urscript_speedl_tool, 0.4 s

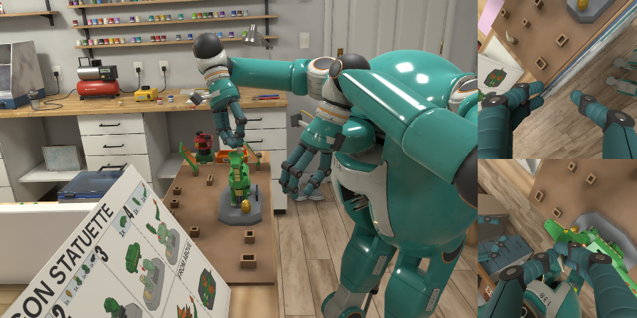R -20 284 860, 25 88 -40, -56 47 69, 0, tips 0 -7 145, 12 3 145, -12 15 147. L 103 331 685, -38 93 -4, 73 32 61, 36, tips 0 27 145, 12 -26 147, -12 -26 147. Base. Camera 1372, -2 36 93, 100 5 0

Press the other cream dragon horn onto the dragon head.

speedl(in_tool([0.005, 0.014, -0.080, -0.25, 0.23, -0.04]), a=5) # right
rq_move(193) # right
set_thumb([0.000, -0.036, 0.000]) # right
set_index([0.000, 0.045, 0.003]) # right
set_middle([0.000, 0.022, -0.002]) # right
speedl(in_tool([0.000, 0.000, 0.000, 0.00, 0.00, 0.00]), a=5) # left
rq_move(182) # left
set_thumb([0.000, 0.000, 0.000]) # left
set_index([0.000, 0.000, 0.000]) # left
set_middle([0.000, 0.000, 0.000]) # left
set_base([0.000, 0.000, 0.000])
